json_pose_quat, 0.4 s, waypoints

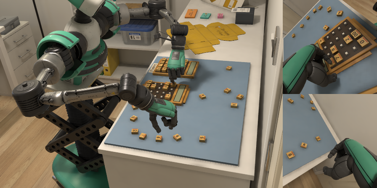R 550 -396 152, 1 0 -100, 83 55 1, 15, tips 14 26 125, 15 68 125, 7 44 74, -10 40 66, -21 39 59. L 464 75 58, 0 17 -98, 0 98 17, 18, tips 15 -24 124, 15 -69 125, 7 -45 72, -10 -40 64, -22 -39 57. Base. Camera 803 -1206 844, -31 78 -55, 95 31 -9
{"right": {"position": [0.550, -0.396, 0.152], "rotation": [0.004, 0.473, 0.881, 0.005], "gripper": 0.015, "thumb": [0.014, 0.026, 0.125], "index": [0.015, 0.068, 0.125], "middle": [0.007, 0.044, 0.074], "ring": [-0.010, 0.040, 0.066], "little": [-0.021, 0.039, 0.059]}, "left": {"position": [0.464, 0.075, 0.058], "rotation": [0.000, 0.000, 0.996, 0.088], "gripper": 0.018, "thumb": [0.015, -0.024, 0.124], "index": [0.015, -0.069, 0.125], "middle": [0.007, -0.045, 0.072], "ring": [-0.010, -0.040, 0.064], "little": [-0.022, -0.039, 0.057]}, "base": [0.000, 0.000, 0.000]}

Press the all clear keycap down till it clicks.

{"right": {"thumb": [0.015, 0.027, 0.125], "index": [0.015, 0.068, 0.126], "middle": [0.006, 0.044, 0.074], "ring": [-0.010, 0.040, 0.065], "little": [-0.021, 0.039, 0.060]}, "left": {"position": [0.464, 0.076, 0.043], "rotation": [0.000, 0.000, 0.996, 0.089], "index": [0.014, -0.071, 0.126], "middle": [0.007, -0.044, 0.073], "ring": [-0.010, -0.040, 0.066], "little": [-0.021, -0.039, 0.059]}}
